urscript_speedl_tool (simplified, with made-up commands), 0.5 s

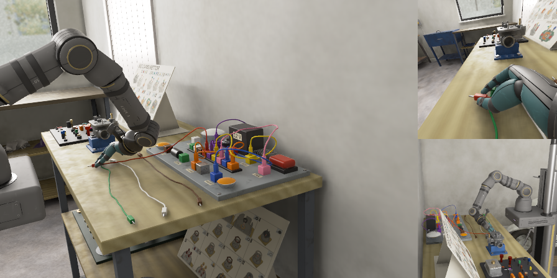R -366 363 1127, -78 61 -16, -20 0 98, 1, tips 12 29 104, 14 48 104, 6 37 55. Base. Camera 378, -2 26 96, 100 6 0

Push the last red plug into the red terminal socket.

speedl(in_tool([0.098, 0.018, -0.162, -0.11, -0.42, 0.02]), a=5)
rq_move(255)
set_thumb([0.000, -0.011, 0.005])
set_index([-0.002, 0.011, 0.004])
set_middle([0.000, 0.000, 0.000])
set_base([0.000, 0.000, 0.000])
